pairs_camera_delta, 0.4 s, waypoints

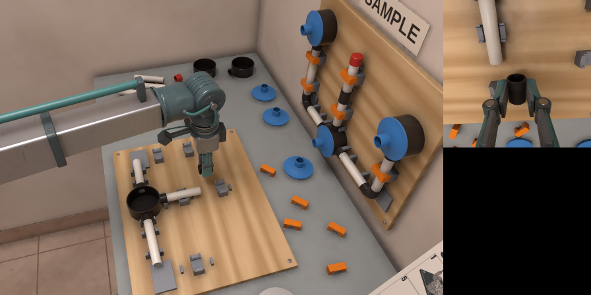R -40 47 966, -2 69 72, -26 -70 66, 24. Base. Camera 1662, 1 -69 -72

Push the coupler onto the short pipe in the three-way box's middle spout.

position x=+7 y=+42 z=+0 rotation rx=-0.5 ry=-0.4 rz=-1.1 grip=-11 | base forward=+0 left=+0 turn_left=+0.0
